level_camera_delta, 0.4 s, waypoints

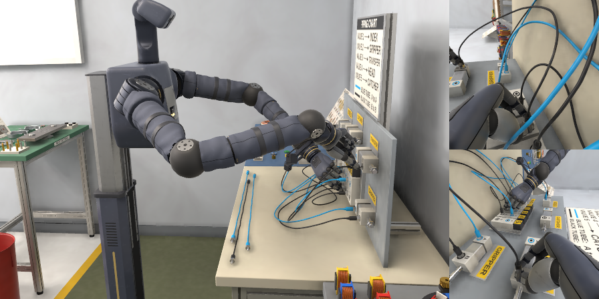R 350 362 1169, 77 64 -3, 4 0 100, 0, tips 17 37 124, 17 57 126, 6 44 69, -10 40 61, -21 40 55. L 383 532 1440, 75 65 -15, 19 0 98, 0, tips 17 -35 125, 16 -55 126, 7 -44 67, -9 -40 59, -21 -40 53. Base. Camera 604, -1 26 97, 100 3 0

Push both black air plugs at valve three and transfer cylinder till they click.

R508497497500501500501t501526488i505472486m500500496r500500497l500500498 L518500500500500500501t501469486i506530485m500500496r500499497l500499498 B500500500
